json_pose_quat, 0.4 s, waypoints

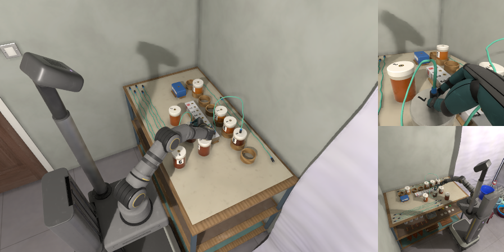R 520 365 143, -38 60 -71, 76 64 13, 2, tips 16 28 104, 14 47 106, 6 38 53. Base. Camera 68 -519 1187, 30 61 -73, 90 -44 0
{"arm": {"position": [0.520, 0.365, 0.143], "rotation": [0.319, -0.369, -0.847, -0.214], "gripper": 0.002, "thumb": [0.016, 0.028, 0.104], "index": [0.014, 0.047, 0.106], "middle": [0.006, 0.038, 0.053]}, "base": [0.000, 0.000, 0.000]}

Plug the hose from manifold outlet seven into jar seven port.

{"arm": {"position": [0.519, 0.366, 0.144], "rotation": [0.318, -0.371, -0.847, -0.210], "gripper": 0.000, "thumb": [0.017, 0.060, 0.088], "index": [0.021, 0.013, 0.086]}}
